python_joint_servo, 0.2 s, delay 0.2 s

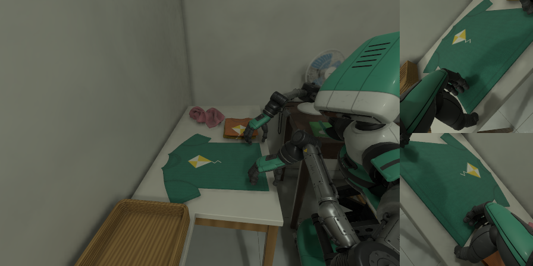R joints 125 81 -87 138 -100 69 -141, 479 -190 28, 0 0 -100, 93 38 0, 52, tips 15 14 124, 21 80 126, 4 80 125, -12 81 122, -27 83 109. L joints 108 55 -69 141 66 -91 69, 456 89 28, 0 1 -100, -97 23 0, 52, tips 15 -14 124, 21 -80 125, 4 -81 125, -12 -81 122, -28 -83 109. Torso joints 66. Base. Camera 530 674 553, 23 -85 -48, -97 -22 -9
right.servo_j([2.181, 1.411, -1.514, 2.415, -1.745, 1.198, -2.463])
right.gripper.move(0.052)
right.move_thumb(0.015, 0.014, 0.124)
right.move_index(0.021, 0.080, 0.126)
right.move_middle(0.004, 0.080, 0.125)
right.move_ring(-0.012, 0.081, 0.122)
right.move_little(-0.027, 0.083, 0.109)
left.servo_j([1.886, 0.953, -1.204, 2.461, 1.152, -1.589, 1.210])
left.gripper.move(0.052)
left.move_thumb(0.015, -0.014, 0.124)
left.move_index(0.021, -0.080, 0.125)
left.move_middle(0.004, -0.081, 0.125)
left.move_ring(-0.012, -0.081, 0.122)
left.move_little(-0.028, -0.083, 0.109)
torso.move(0.066)
base.move(0.000, 0.000, 0.000)

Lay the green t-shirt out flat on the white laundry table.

right.servo_j([2.144, 1.417, -1.535, 2.428, -1.797, 1.166, -2.449])
right.move_thumb(0.015, 0.013, 0.124)
right.move_index(0.021, 0.079, 0.126)
right.move_ring(-0.012, 0.082, 0.122)
left.servo_j([1.849, 0.961, -1.233, 2.470, 1.096, -1.566, 1.215])
left.move_thumb(0.015, -0.013, 0.124)
left.move_middle(0.004, -0.080, 0.125)
left.move_little(-0.027, -0.083, 0.109)
